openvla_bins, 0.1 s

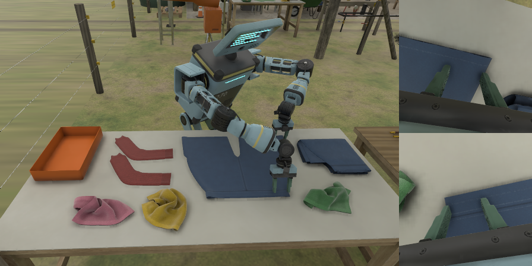R 388 268 1192, 1 96 27, -100 2 -4, 56. L 489 29 1535, -1 81 58, 100 -2 5, 56. Base. Camera 931, 1 -81 -58

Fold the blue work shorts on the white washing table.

128 130 129 128 128 128 130 128 130 129 128 128 128 130 128 128 128
